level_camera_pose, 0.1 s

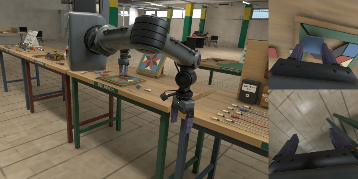R 218 405 810, 0 100 0, -36 0 93, 94. L -78 409 1806, 0 100 0, 73 0 -68, 52. Base. Camera 460, 1 30 95, 100 -5 0
R554601453500600500464500593094 L480602702500600500573500432052 B500500500

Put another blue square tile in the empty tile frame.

L481603699500600500571500430043
